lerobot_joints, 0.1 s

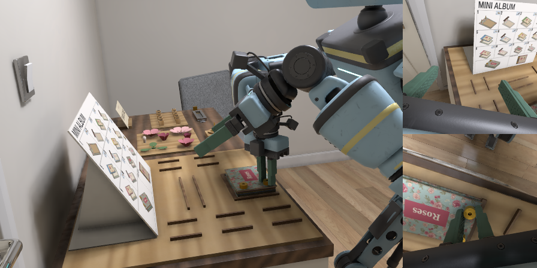R joints 113 7 -94 102 -95 87 -122, 400 42 48, -1 -1 -100, -60 80 0, 21. L joints 70 57 -15 123 -119 78 22, 557 310 257, 77 -27 -58, -34 -94 -1, 110. Torso joints 396. Base. Camera 604 1015 482, -4 -96 -29, -100 6 -7
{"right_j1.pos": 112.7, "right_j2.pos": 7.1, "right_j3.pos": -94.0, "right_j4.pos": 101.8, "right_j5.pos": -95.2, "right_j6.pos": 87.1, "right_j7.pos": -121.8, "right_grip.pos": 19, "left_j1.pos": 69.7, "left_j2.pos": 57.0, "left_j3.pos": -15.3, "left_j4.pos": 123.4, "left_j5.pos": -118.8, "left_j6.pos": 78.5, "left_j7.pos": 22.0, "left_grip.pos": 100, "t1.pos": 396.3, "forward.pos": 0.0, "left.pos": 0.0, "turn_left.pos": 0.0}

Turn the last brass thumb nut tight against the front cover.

{"right_j1.pos": 112.0, "right_j2.pos": 7.1, "right_j3.pos": -93.2, "right_j4.pos": 102.1, "right_j5.pos": -96.3, "right_j6.pos": 88.0, "right_j7.pos": -94.1, "right_grip.pos": 0, "left_j1.pos": 69.6, "left_j2.pos": 57.1, "left_j3.pos": -15.3, "left_j4.pos": 123.4, "left_j5.pos": -118.8, "left_j6.pos": 78.5, "left_j7.pos": 22.0, "left_grip.pos": 100, "t1.pos": 396.3, "forward.pos": -0.1, "left.pos": -0.1, "turn_left.pos": 0.0}
